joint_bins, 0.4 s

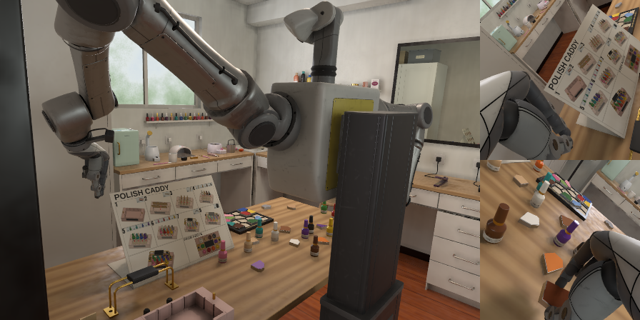R joints -32 92 -69 127 -72 -50 134, 122 -391 68, 3 0 -100, 100 8 3, 15, tips 15 28 134, 16 70 135, 7 48 69, -11 46 61. L joints 33 125 -53 134 133 -23 -40, 404 452 331, 2 -2 -100, -75 66 -3, 0, tips 17 -41 133, 20 -54 135, 7 -47 74, -11 -44 65. Torso joints 842. Base. Camera -406 760 579, 69 -70 -19, -71 -71 3

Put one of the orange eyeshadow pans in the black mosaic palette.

147 162 140 157 118 179 96 0 128 128 128 128 128 128 128 128 128 128 129 127 128 128 128 128 128 128 128 0 128 128 128 128 128 128 128 128 128 128 128 128 128 128 128 128
